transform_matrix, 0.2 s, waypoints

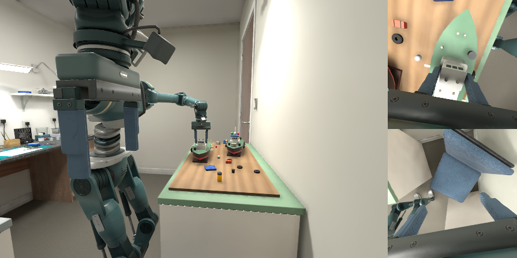R 355 -579 264, 0 0 -100, 0 -100 0, 110. L 413 222 120, 0 0 -100, -100 1 0, 51. Base. Camera 502 -806 330, -13 98 -13, 99 13 0
right matrix: 1.000 0.001 0.001 0.355 0.001 -1.000 0.000 -0.579 0.001 0.000 -1.000 0.264; gripper: 0.110
left matrix: -0.005 -1.000 0.004 0.413 -1.000 0.005 -0.002 0.222 0.002 -0.004 -1.000 0.120; gripper: 0.051
base: 0.000 0.000 0.000

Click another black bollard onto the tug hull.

right matrix: 1.000 0.001 0.001 0.355 0.001 -1.000 -0.001 -0.579 0.001 0.001 -1.000 0.264
left matrix: -0.005 -1.000 0.004 0.413 -1.000 0.005 -0.002 0.222 0.002 -0.004 -1.000 0.131; gripper: 0.059
